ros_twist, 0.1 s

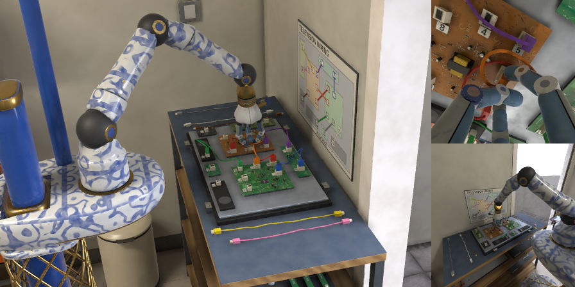R 545 202 67, 5 9 -99, -7 -99 -9, 15, tips 0 17 126, 15 1 148, -14 1 148. Base. Camera 109 -1515 1053, 16 86 -49, 97 -22 -6

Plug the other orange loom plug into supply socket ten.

twist: {linear: {x: -0.008, y: -0.004, z: -0.007}, angular: {x: 0.05, y: -0.09, z: 0.26}}
gripper: {position: 0.000}
thumb: {thumb_x: 0.000, thumb_y: 0.000, thumb_z: 0.000}
index: {index_x: 0.000, index_y: 0.000, index_z: 0.000}
middle: {middle_x: 0.000, middle_y: 0.000, middle_z: 0.000}
cmd_vel: {linear: {x: 0.000, y: 0.000}, angular: {z: 0.00}}
